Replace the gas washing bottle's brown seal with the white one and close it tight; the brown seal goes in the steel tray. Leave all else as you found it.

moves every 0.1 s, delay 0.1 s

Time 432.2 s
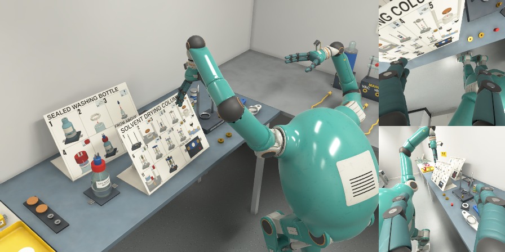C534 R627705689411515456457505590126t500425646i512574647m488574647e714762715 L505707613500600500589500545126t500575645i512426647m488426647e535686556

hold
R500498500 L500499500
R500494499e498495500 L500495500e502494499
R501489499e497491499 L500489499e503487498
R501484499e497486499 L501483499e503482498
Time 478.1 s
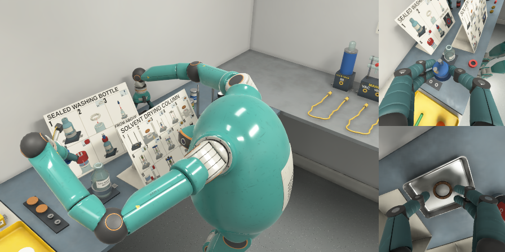C534 R440777691502600501589498546049t500466646i512532646m488532646e507703665 L398700510505569572595519474022t500520645i512481646m488481646e447699432

R513461509502507501500
R524461517504510502500
R533465522506512504500
R539471524508512506500
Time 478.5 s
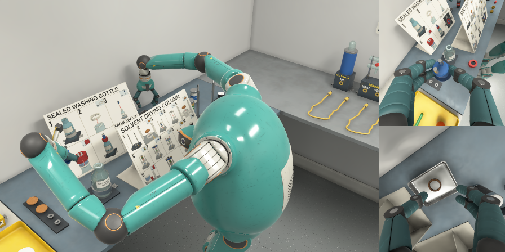C534 R447761696499600505594499535056t500463646i512536646m488535646e516694671 L398700510505569572595519474022t500520645i512481646m488481646e447699432

R542474524509512507500
R542477524510512508500
R542479524511512509500
R544481523510512510500
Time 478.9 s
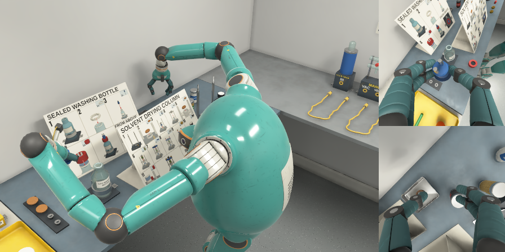C534 R464750707490597521598506518056t500463646i512536646m488536646e539684678 L398700510505569572595519474022t500520645i512481646m488481646e447699432

R545482522509511510500
R546483522508511509500
R547485520506511509500
R548486518504511508500
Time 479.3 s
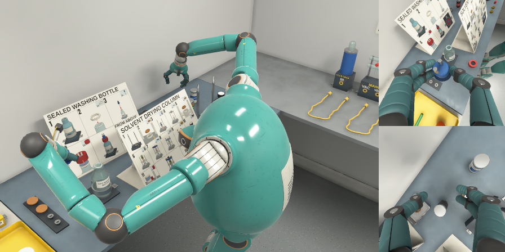C534 R484742717481591536598519503056t500463646i512536646m488536646e562673676 L398700510505569572595519474022t500520645i512481646m488481646e447699432

R550487516501511506500
R551488514498511505500
R552491510495511504500e528478479
R553494505493512502500e525483480
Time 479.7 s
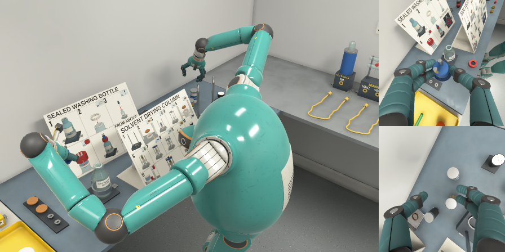C534 R506737723479589540595528487056t500463646i512536646m488536646e578660667 L398700510505569572595519474022t500520645i512481646m488481646e447699432

R553499499490512500500
R553503494488511498500
R550509488487511497500
R546515483486512496500
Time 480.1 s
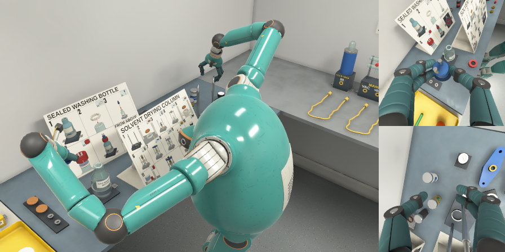C534 R529737722485594530591524467056t500463646i512536646m488536646e587653659 L398700510505569572595519474022t500520645i512481646m488481646e447700432

R541521478486513495500
R538525475486513495500
R534529472488512495500e504500498
R530532470489512495500
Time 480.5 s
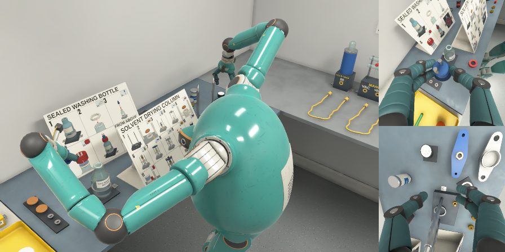C534 R546747711495599512584510446056t500463646i512536646m488536646e590650655 L398700510505569572595519474022t500520645i512481646m488481646e447700432

R525534471492512496500
R521535474494511497500
R514529482497509499500
R507521490499506500500
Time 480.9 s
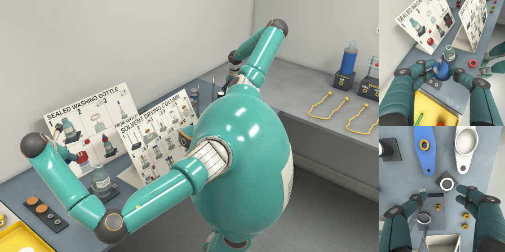C534 R556761699501600501574500433056t500463646i512536646m488536646e590651656 L398700510505569572595519474022t500520645i512481646m488481646e447699432

R503512496
hold
hold
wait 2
R500507499t500502500i500499500m500499500
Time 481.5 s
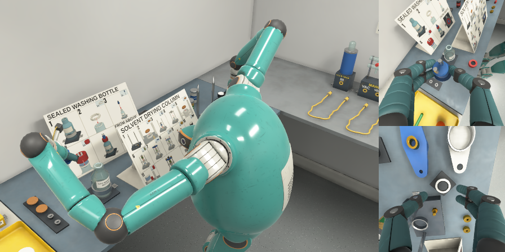C534 R558765698501600501571500430056t500463646i512536646m488536646e589652657 L398700510505569572595519474022t500520645i512481646m488481646e447699432

R499515497t500505499i500496500m500496500
R500522497t500501500i500499500m500499500
R500524498t500505500i500496500m500496500
R500521499t500501500i500499500m500499500
